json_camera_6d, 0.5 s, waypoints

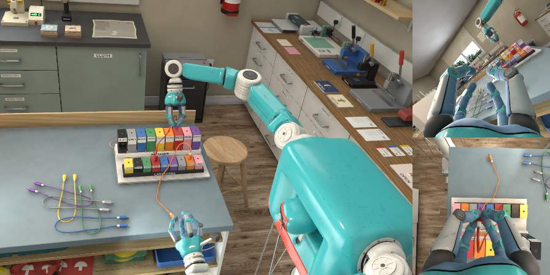R -118 -51 1615, 3 99 12, -88 -4 48, 4, tips 0 -9 122, 5 0 121, 0 9 122, -13 0 124. L -72 252 1285, -26 -77 59, 94 -8 32, 30, tips 0 21 123, 22 0 123, 0 -22 123, -22 0 123. Base. Camera 1123, 12 -82 -56
{"right": {"position": [-0.118, -0.051, 1.615], "rotation": [-0.476, 0.120, -0.871, -0.879, -0.037, 0.475], "gripper": 0.004, "thumb": [0.000, -0.009, 0.122], "index": [0.005, 0.000, 0.121], "middle": [0.000, 0.009, 0.122], "ring": [-0.013, 0.000, 0.124]}, "left": {"position": [-0.072, 0.252, 1.285], "rotation": [0.198, -0.638, -0.744, 0.944, -0.080, 0.320], "gripper": 0.030, "thumb": [0.000, 0.021, 0.123], "index": [0.022, 0.000, 0.123], "middle": [0.000, -0.022, 0.123], "ring": [-0.022, 0.000, 0.123]}, "base": [0.000, 0.000, 0.000]}

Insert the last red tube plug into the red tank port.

{"right": {"position": [-0.119, -0.094, 1.737], "rotation": [-0.501, 0.366, -0.784, -0.860, -0.311, 0.404], "gripper": 0.000, "thumb": [-0.001, 0.016, 0.103], "index": [-0.023, 0.000, 0.097], "middle": [-0.003, -0.025, 0.091], "ring": [0.027, 0.000, 0.084]}, "left": {"position": [-0.072, 0.252, 1.286], "rotation": [0.196, -0.640, -0.743, 0.945, -0.078, 0.317], "gripper": 0.030, "thumb": [0.000, 0.021, 0.123], "index": [0.022, 0.000, 0.123], "middle": [0.000, -0.022, 0.123], "ring": [-0.022, 0.000, 0.123]}, "base": [0.000, 0.000, 0.000]}
